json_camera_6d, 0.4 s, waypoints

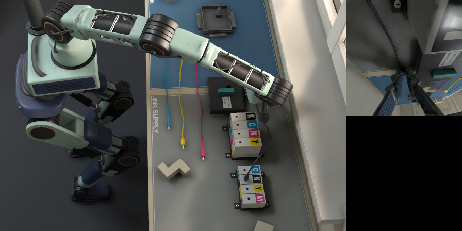R 260 -85 1535, -8 -7 99, -97 22 -7, 12. Base. Camera 1275, 0 -54 -84
{"arm": {"position": [0.260, -0.085, 1.535], "rotation": [0.214, 0.973, 0.087, -0.973, 0.220, -0.067], "gripper": 0.012}, "base": [0.000, 0.000, 0.000]}

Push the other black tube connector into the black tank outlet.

{"arm": {"position": [0.260, -0.088, 1.514], "rotation": [0.259, 0.962, 0.088, -0.964, 0.262, -0.030], "gripper": 0.000}, "base": [0.000, 0.000, 0.000]}
